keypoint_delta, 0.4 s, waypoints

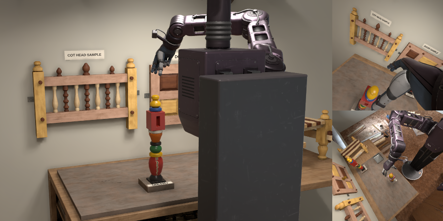R -34 160 1621, -24 97 -6, -25 0 97, 81, tips 13 -11 103, 20 89 104, 5 90 105, -8 34 56, -18 32 50. Base. Camera 631, 0 19 98, 100 0 0

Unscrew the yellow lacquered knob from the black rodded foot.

R494509497495501522521503490t500512501i500489501m500485500r500500501l500500500 B500500500
